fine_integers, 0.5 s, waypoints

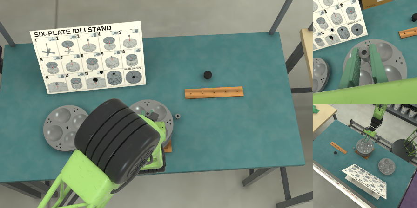R 835 215 220, 54 64 -55, 77 -64 0, 19. Base. Camera 538 -129 1497, 25 25 -93, 73 -69 1
83512,21535,22036,-22303,-10400,-12047,1924,0,0,0

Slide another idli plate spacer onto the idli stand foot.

83501,21478,20002,-22295,-10400,-12038,1000,10,-5,-5
